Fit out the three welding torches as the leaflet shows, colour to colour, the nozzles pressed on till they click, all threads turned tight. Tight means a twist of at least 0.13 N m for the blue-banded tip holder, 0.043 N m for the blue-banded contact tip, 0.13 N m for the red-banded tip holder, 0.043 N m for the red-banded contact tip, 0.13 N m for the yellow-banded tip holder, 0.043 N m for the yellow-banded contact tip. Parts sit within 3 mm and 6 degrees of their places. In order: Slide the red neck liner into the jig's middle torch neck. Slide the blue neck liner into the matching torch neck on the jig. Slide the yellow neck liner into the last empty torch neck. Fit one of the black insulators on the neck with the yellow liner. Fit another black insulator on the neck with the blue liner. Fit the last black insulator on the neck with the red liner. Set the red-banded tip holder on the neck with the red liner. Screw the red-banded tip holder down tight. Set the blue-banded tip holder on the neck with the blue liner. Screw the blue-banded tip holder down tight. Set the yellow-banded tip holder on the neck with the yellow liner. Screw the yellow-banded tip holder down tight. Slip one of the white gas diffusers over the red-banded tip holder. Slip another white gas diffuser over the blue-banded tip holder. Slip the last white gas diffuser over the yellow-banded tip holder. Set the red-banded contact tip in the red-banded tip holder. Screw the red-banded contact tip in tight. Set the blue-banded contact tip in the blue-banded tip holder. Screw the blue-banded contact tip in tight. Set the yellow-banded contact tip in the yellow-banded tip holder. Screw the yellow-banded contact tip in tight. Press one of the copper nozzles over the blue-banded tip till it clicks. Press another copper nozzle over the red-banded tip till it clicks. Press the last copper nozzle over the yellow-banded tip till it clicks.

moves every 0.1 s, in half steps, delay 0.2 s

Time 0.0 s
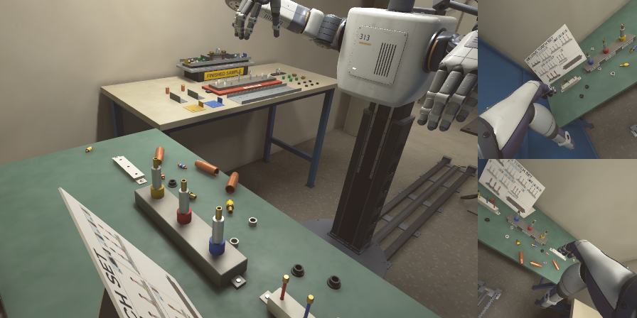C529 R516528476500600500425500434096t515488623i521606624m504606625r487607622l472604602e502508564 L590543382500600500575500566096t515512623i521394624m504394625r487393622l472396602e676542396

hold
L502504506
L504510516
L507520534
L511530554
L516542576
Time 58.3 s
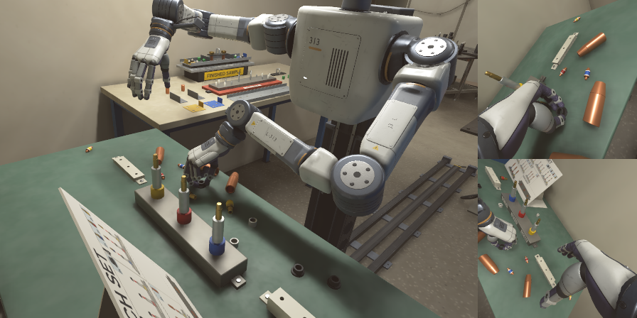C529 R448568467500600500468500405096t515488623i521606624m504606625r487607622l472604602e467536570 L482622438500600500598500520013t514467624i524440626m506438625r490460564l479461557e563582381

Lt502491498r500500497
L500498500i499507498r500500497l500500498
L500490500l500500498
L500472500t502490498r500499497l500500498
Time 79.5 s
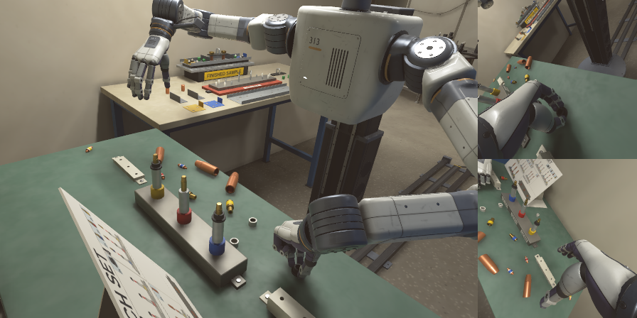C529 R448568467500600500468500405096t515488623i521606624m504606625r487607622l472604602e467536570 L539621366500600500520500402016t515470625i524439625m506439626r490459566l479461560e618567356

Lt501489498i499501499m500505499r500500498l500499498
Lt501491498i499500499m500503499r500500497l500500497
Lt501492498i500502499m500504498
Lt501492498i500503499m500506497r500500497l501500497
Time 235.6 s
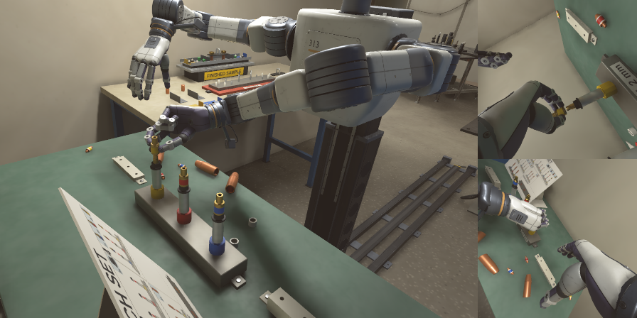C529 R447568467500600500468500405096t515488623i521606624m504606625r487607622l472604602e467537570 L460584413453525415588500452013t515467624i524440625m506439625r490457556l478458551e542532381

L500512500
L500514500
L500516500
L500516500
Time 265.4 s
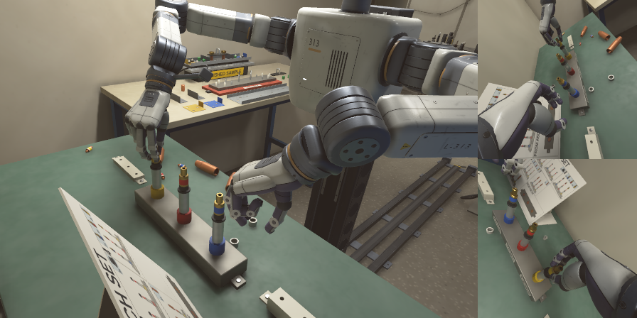C529 R459587412501600500465500406010t513534625i524559626m506559625r490541557l478541552e450524516 L513583352500600500588500453029t515475624i524431625m506431625r490459566l479461560e613531348

R502500498502614502500t504514496r500501499
R502500498500618502500e522500394
R502500498502620502500
R502500498502620502500e536504391
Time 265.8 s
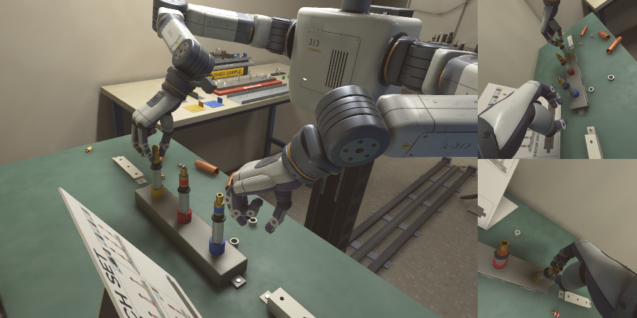C529 R459588412501600500412501453010t513534625i524559626m506559625r490542556l478541551e451524504 L513583352500600500588500453029t515475624i524431625m506431625r490459566l479461560e613531348

R502502496504620500500e544490395
R502500496504620500500e552468401
R500500498502612500500e550470415
R500500498502596502500e543480437
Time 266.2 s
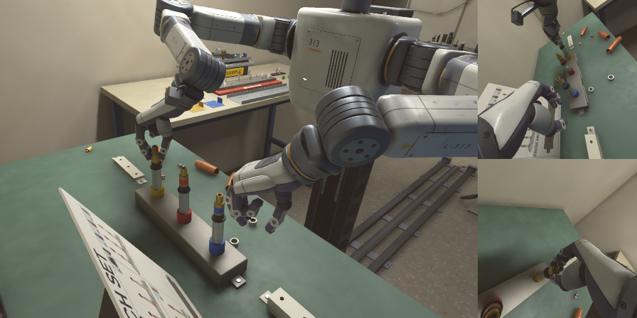C529 R459588411501600499406501534010t513534625i524559626m506559625r490543556l478541551e457524483 L513583352500600500588500453029t515475624i524431625m506431625r490459566l479461560e613531349

R500500498502570500500e531492455
R500498498502538500500
hold
hold
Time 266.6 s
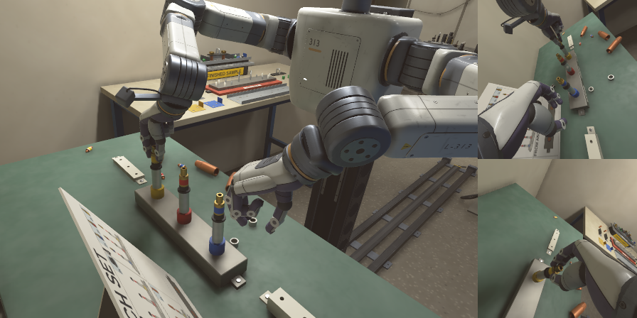C529 R459588411500600499441500581010t513534625i524559626m506559625r490543556l478541551e466519470 L513583351500600500588500453029t515475624i524431625m506431625r490459566l479461560e613531349

Rt504512496i498492497m500495498
R500500498500496500500t502505499i499497499m500498499
R500500498500480500500t500499500i500501500m500501500
R500500500500460500500t500497500i500503500m500503500e492480516
R500500500500428500500t500495500i500504500m500504500
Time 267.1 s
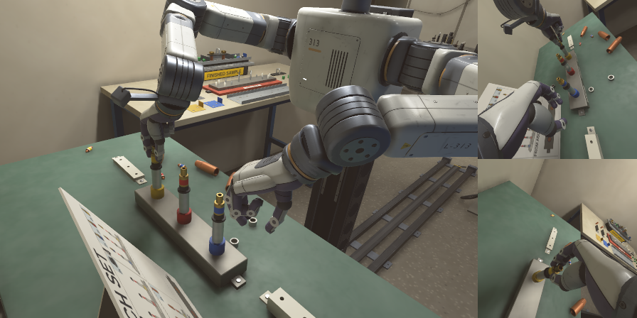C529 R459588411500600500443500582011t513534625i524560626m506560625r490543556l478541551e466519469 L513583352500600500588500453029t515475624i524431625m506431625r490459566l479461560e613531349

R500500500500402500500t501495500i500505500m500505500r500500503l500500502
R500500502500388500500t501497500i500503500r500499504l500499503e469468569
R500498502500384500500i500501499m500501500r500497504l501498506
R500500502500386500500t501501500m500499500r500498505e466480591
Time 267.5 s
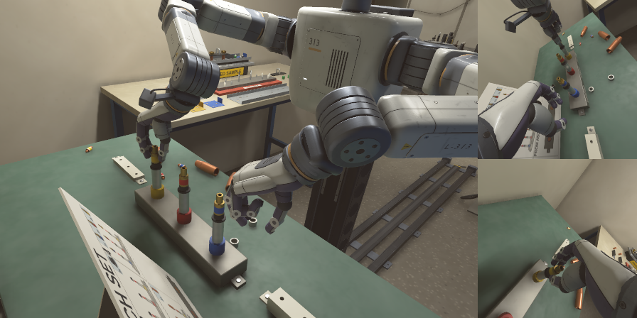C529 R459588411500600500412500548020t513529625i524564626m506564625r490542557l478541551e463515475 L513583351500600500588500453029t515475624i524431625m506431625r490459566l479461560e613531348

R500500502500384500500r500500504l500500503
R500500502500386500500r500500504l500500502e470498601
R500500502500388498500l500500502
R498500502498394498500r500500502e482508586
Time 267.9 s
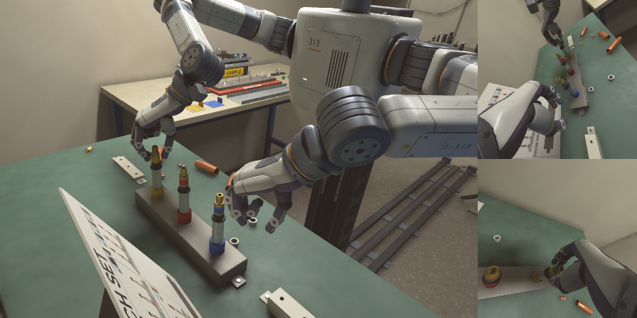C529 R459588411500600501405500469021t515529625i524565625m506565625r490540563l479540557e456511493 L513583352500600500588500453029t515475624i524431625m506431625r490459566l479461560e613531349

R498500502498398498500i500499500
R498500502498410498500e497494544
R496500500500424498500l500499501
R496498498498432500500
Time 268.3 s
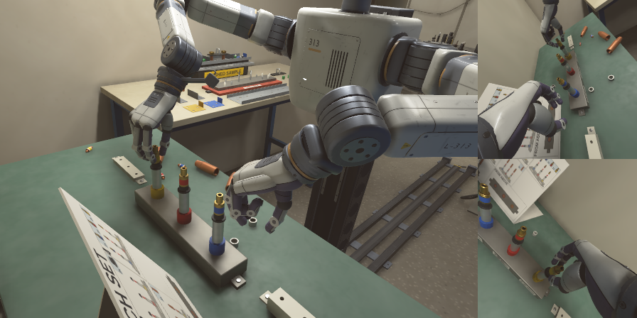C529 R459588412500600501453501412021t515529625i524565625m506565625r490540565l478540559e453512510 L513583352500600500588500453029t515475624i524431625m506431625r490459566l479461560e613531349

R496500498498434500500e486554516
R496500500500430500500e484580510
R496500500500424498500e486594498
R498500500500418498500e492598480
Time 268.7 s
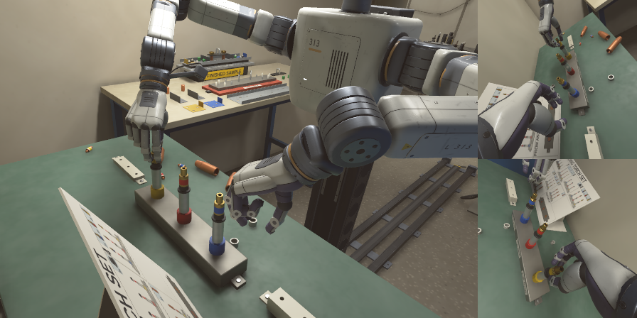C529 R459587412499600500502500400020t515529625i524564625m506565625r490541566l478539560e451515514 L513583351500600500588500453029t515475624i524431625m506431625r490459566l479461560e613531349

R498502500500408500500
R500504498500396500500
R500500496498388500500
R502500496500388500500
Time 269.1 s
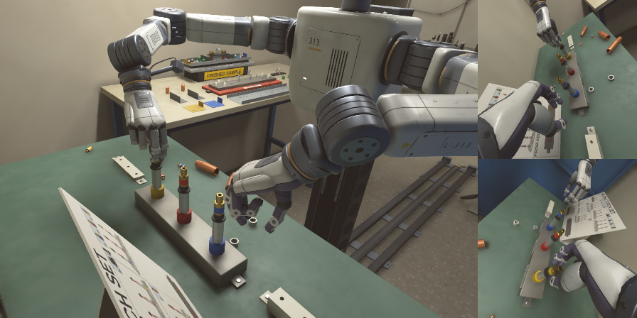C529 R458588412500600501555501417020t515529625i524564625m506565625r490541566l478539560e450533511 L513583352500600500588500453029t515475624i524431625m506431625r490459566l479461560e613531348

R500500498500402502500
R500500498502422502500e528486415
R500500500502454502500
hold
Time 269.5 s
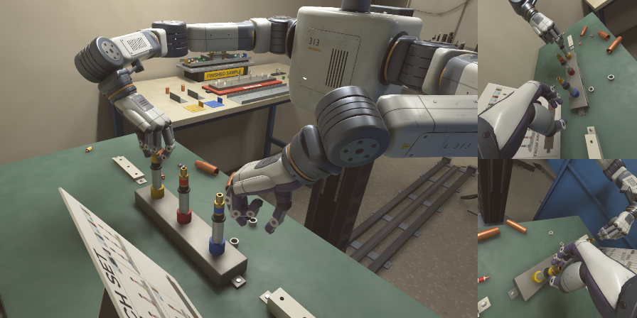C529 R458588411501600499597499477020t515529625i524564625m506565625r490541566l478539560e454539491 L513583351500600500588500453029t515475624i524431625m506431625r490459566l479461560e613531349

hold
hold
hold
hold
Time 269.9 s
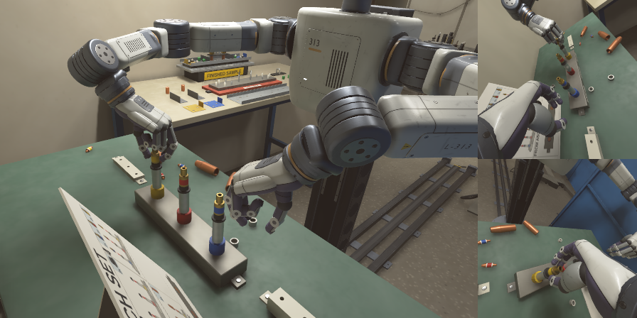C529 R459588411500600500600500497020t515529625i524564625m506565625r490541566l478539560e456537485 L513583351500600500588500453029t515475624i524431625m506431625r490459566l479461560e613531348

Rt500506500i500496500m500495500
R498498500
R498498500500502500500t500506500i500496500m500495500
R500500500500508500500t500500499i499500500m500495500
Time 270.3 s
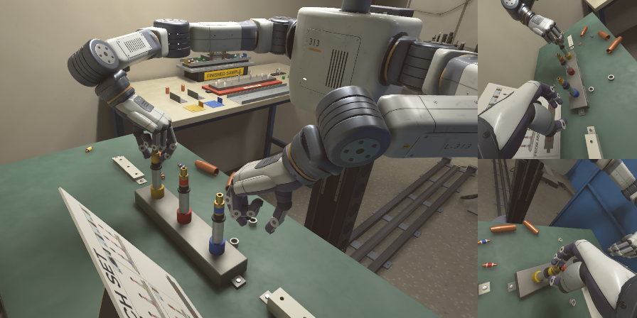C529 R459588411500600500600500496019t515530625i524563625m506564625r490541566l478539560e456536485 L513583351500600500588500453029t515475624i524431625m506431625r490459566l479461560e613531349

R502500500500518500500t501505498i499498499m500498499
R500500500500532500500t501511497i499496499m500497498r500500498l501501498
R498500502500558500500t501515496i499495499m500497498r500500497e479498562
R500500502500582500500t501511497l501501497
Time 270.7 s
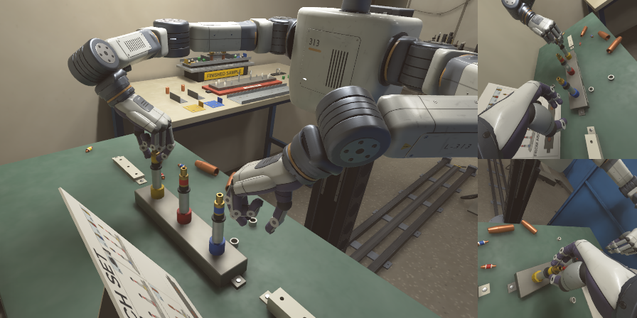C529 R458587411500600500600500491014t515532625i524561625m506559626r490541566l478539560e455537487 L513583351500600500588500453029t515475624i524431625m506431625r490459566l479461560e613531349

R502500502498600500500r500500497l501500497e474484601
R502500502498610500500t503510497i499494498m500495498r500500497
R502498500498606500500t503512496l500500498e490456584
R502500500498594500500t503513496i499494498m500494497r500500497l500500498
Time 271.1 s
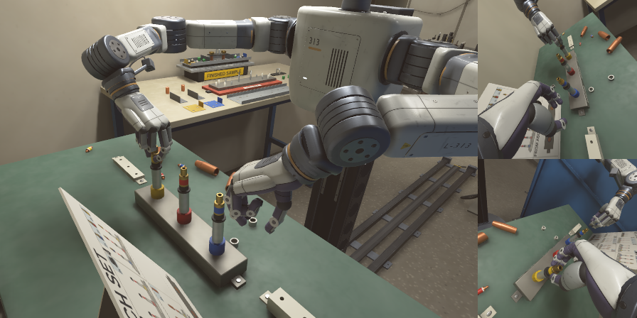C529 R458588411499600501582501442011t513534624i523561625m506560625r490541562l479540557e451535501 L513583352500600500588500453029t515475624i524431625m506431625r490459566l479461560e613531348

R502500500498584500500l500500498
R502500500500580500500m500495498r499501497l500501498
R502500500500574500500
R504500500500572500500e502472500
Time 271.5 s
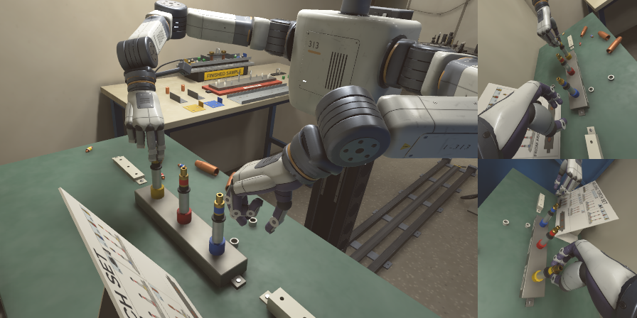C529 R458588412499600500527501404011t514534624i524560625m506559625r491540559l479540554e450526515 L513583352500600500588500453029t515475624i524431625m506431625r490459566l479461560e613532349

R504500500500576500500t504514496r500501498l500501498
R502500498500580500500
R502500498500584502500
R502500496502598502500
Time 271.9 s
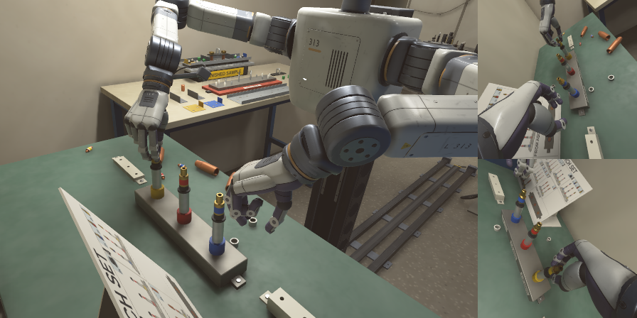C529 R459588412500600500475501403011t513534624i524560625m506560625r490541557l478541552e450520515 L513582351500600500588500453029t515475624i524431625m506431625r490459566l479461560e613531348

R502500496502612500500e514492412
R502500496502618502500
R502500496502620502500e530496389
R500500496502620502500t505513496m499494497r500501500
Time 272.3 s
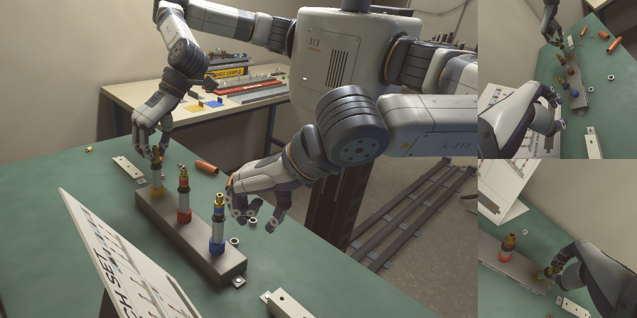C529 R459588412501600500421501439011t513534624i524561625m506560625r490542556l478541551e452519504 L513583352500600500588500453029t515475624i524431625m506431625r490459566l479461560e613531349

R500500496502620502500e538514399
R500500496504620500500e546500403
R500500496502616500500e548494411
R500498496502602500500
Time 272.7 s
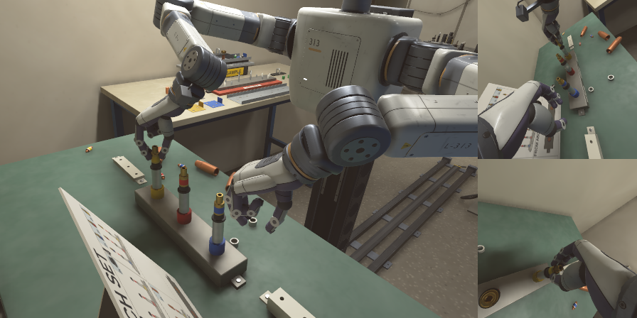C529 R459588412500600499402501518011t514534624i524561625m506559625r490542556l478541551e458520484 L513583352500600500588500453029t515475624i524431625m506431625r490459566l479461560e613531349

R498500498502580500500e531502451
R498500498502546500500
R498498498502520500500
hold
